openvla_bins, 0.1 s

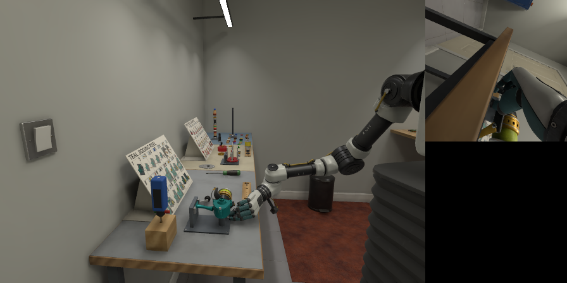R 76 287 944, -94 34 5, 2 20 -98, 7, tips 15 31 124, 16 62 125, 6 44 75, -10 40 66, -22 39 60. Base. Camera 1300, -2 -98 -21

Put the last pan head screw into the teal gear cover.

125 128 128 128 128 128 21 128 128 128 128 128 128 128 128 128 128 128 128 128 128 128 128 128 128
